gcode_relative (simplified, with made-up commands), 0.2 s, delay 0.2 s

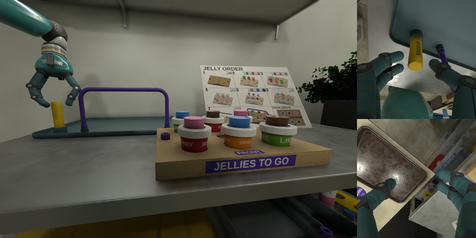R 420 -207 240, 0 0 -100, -1 100 0, 67, tips 0 -43 145, 12 42 146, -12 42 147. L 201 622 111, -9 -28 -96, 95 -32 0, 40, tips 0 29 145, 12 -28 147, -12 -29 147. Base. Head 43 9. Camera 164 64 123, 72 67 -16, 68 -73 0

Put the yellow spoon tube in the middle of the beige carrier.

T1 G91 G1 X0.0 Y0.0 Z0.0 A0.0 B0.0 C0.0 S67.8
T2 G91 G1 X0.0 Y0.0 Z0.0 A0.0 B0.0 C0.0 S34.9
T2 M100 (thumb) 0.0 -4.1 0.0
T2 M100 (index) 0.0 3.7 -0.1
T2 M100 (middle) 0.0 4.1 0.1
